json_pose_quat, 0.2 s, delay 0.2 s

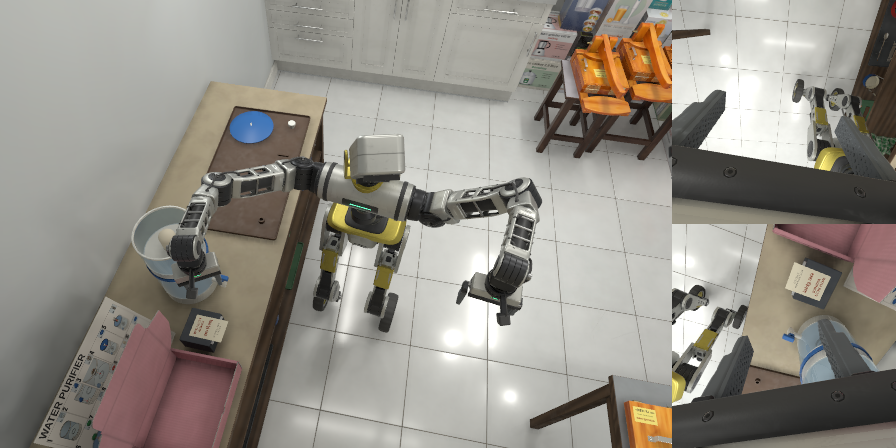R 518 -323 436, 0 0 -100, 63 -77 0, 66. L 370 400 508, 0 0 -100, 0 -100 0, 110. Base. Camera 908 172 1591, -51 -16 -85, -32 95 1
{"right": {"position": [0.518, -0.323, 0.436], "rotation": [0.001, 0.942, 0.337, 0.000], "gripper": 0.066}, "left": {"position": [0.370, 0.400, 0.508], "rotation": [0.000, -1.000, -0.001, 0.000], "gripper": 0.110}, "base": [0.000, 0.000, 0.000]}

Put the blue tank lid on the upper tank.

{"right": {"position": [0.518, -0.324, 0.436]}, "left": {"position": [0.370, 0.398, 0.508]}, "base": [0.000, 0.000, -0.221]}
